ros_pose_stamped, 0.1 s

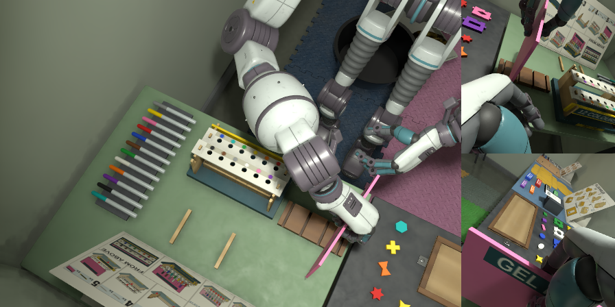R 606 129 162, 5 5 -100, 5 100 5, 1, tips 22 44 153, 30 65 155, 6 66 155. L 376 75 112, 1 -85 -52, -93 -20 30, 40, tips 21 -28 153, 30 -88 155, 6 -88 154. Camera 927 46 1147, -30 -22 -93, -57 82 -1
right_pose: {position: {x: 0.6059, y: 0.1292, z: 0.1615}, orientation: {x: 0.024, y: 0.999, z: 0.026, w: 0.022}}
right_gripper: {position: 0.0011}
right_thumb: {thumb_x: 0.0215, thumb_y: 0.0439, thumb_z: 0.1534}
right_index: {index_x: 0.0299, index_y: 0.0651, index_z: 0.1549}
right_middle: {middle_x: 0.0061, middle_y: 0.0658, middle_z: 0.1551}
left_pose: {position: {x: 0.3764, y: 0.0753, z: 0.1121}, orientation: {x: 0.721, y: -0.491, z: 0.281, w: 0.400}}
left_gripper: {position: 0.0400}
left_thumb: {thumb_x: 0.0214, thumb_y: -0.0278, thumb_z: 0.1531}
left_index: {index_x: 0.0300, index_y: -0.0882, index_z: 0.1548}
left_middle: {middle_x: 0.0057, middle_y: -0.0882, middle_z: 0.1545}

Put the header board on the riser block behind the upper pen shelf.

right_pose: {position: {x: 0.6100, y: 0.1043, z: 0.1696}, orientation: {x: 0.103, y: 0.993, z: 0.050, w: 0.042}}
right_gripper: {position: 0.0000}
right_thumb: {thumb_x: 0.0226, thumb_y: 0.0580, thumb_z: 0.1491}
right_index: {index_x: 0.0294, index_y: 0.0559, index_z: 0.1515}
right_middle: {middle_x: 0.0064, middle_y: 0.0604, middle_z: 0.1526}
left_pose: {position: {x: 0.3763, y: 0.0751, z: 0.1123}, orientation: {x: 0.721, y: -0.492, z: 0.281, w: 0.399}}
left_gripper: {position: 0.0402}
left_thumb: {thumb_x: 0.0211, thumb_y: -0.0271, thumb_z: 0.1531}
left_index: {index_x: 0.0299, index_y: -0.0877, index_z: 0.1548}
left_middle: {middle_x: 0.0057, middle_y: -0.0878, middle_z: 0.1544}
